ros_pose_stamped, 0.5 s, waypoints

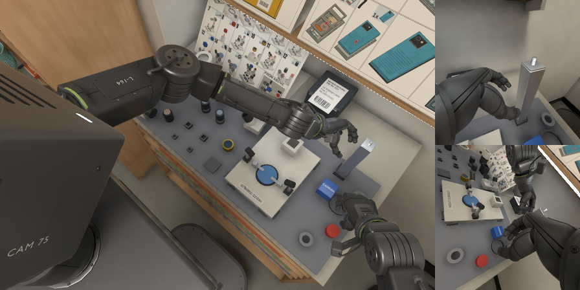R 422 -232 169, 0 0 -100, 76 65 0, 23, tips 12 22 104, 18 58 105, 3 58 105, -10 58 102, -23 60 92. L 592 -141 146, 0 -65 -76, -100 0 -1, 46, tips 12 -9 105, 20 -68 106, 5 -68 106, -9 -34 56, -18 -33 50. Base. Camera 144 -141 883, 28 32 -91, 68 -73 -5
right_pose: {position: {x: 0.4224, y: -0.2317, z: 0.1694}, orientation: {x: -0.417, y: -0.909, z: -0.001, w: 0.001}}
right_gripper: {position: 0.0235}
right_thumb: {thumb_x: 0.0123, thumb_y: 0.0217, thumb_z: 0.1040}
right_index: {index_x: 0.0177, index_y: 0.0579, index_z: 0.1050}
right_middle: {middle_x: 0.0034, middle_y: 0.0577, middle_z: 0.1050}
right_ring: {ring_x: -0.0104, ring_y: 0.0582, ring_z: 0.1023}
right_little: {little_x: -0.0231, little_y: 0.0597, little_z: 0.0921}
left_pose: {position: {x: 0.5919, y: -0.1413, z: 0.1461}, orientation: {x: 0.663, y: -0.665, z: 0.245, w: 0.241}}
left_gripper: {position: 0.0465}
left_thumb: {thumb_x: 0.0122, thumb_y: -0.0094, thumb_z: 0.1046}
left_index: {index_x: 0.0196, index_y: -0.0684, index_z: 0.1055}
left_middle: {middle_x: 0.0052, middle_y: -0.0685, middle_z: 0.1056}
left_ring: {ring_x: -0.0087, ring_y: -0.0335, ring_z: 0.0557}
left_little: {little_x: -0.0181, little_y: -0.0331, little_z: 0.0503}
base: {forward: 0.0000, left: 0.0000, turn_left: 0.000}

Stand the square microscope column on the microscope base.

right_pose: {position: {x: 0.4226, y: -0.2322, z: 0.1692}, orientation: {x: -0.413, y: -0.911, z: -0.001, w: -0.001}}
right_gripper: {position: 0.0238}
right_thumb: {thumb_x: 0.0123, thumb_y: 0.0214, thumb_z: 0.1041}
right_index: {index_x: 0.0176, index_y: 0.0574, index_z: 0.1041}
right_middle: {middle_x: 0.0034, middle_y: 0.0576, middle_z: 0.1049}
right_ring: {ring_x: -0.0105, ring_y: 0.0584, ring_z: 0.1023}
right_little: {little_x: -0.0230, little_y: 0.0595, little_z: 0.0920}
left_pose: {position: {x: 0.5923, y: -0.1759, z: 0.1069}, orientation: {x: 0.663, y: -0.665, z: 0.245, w: 0.241}}
left_gripper: {position: 0.0301}
left_thumb: {thumb_x: 0.0123, thumb_y: -0.0170, thumb_z: 0.1046}
left_index: {index_x: 0.0196, index_y: -0.0587, index_z: 0.1055}
left_middle: {middle_x: 0.0052, middle_y: -0.0575, middle_z: 0.1056}
left_little: {little_x: -0.0177, little_y: -0.0322, little_z: 0.0494}
base: {forward: 0.0003, left: -0.0009, turn_left: -0.001}
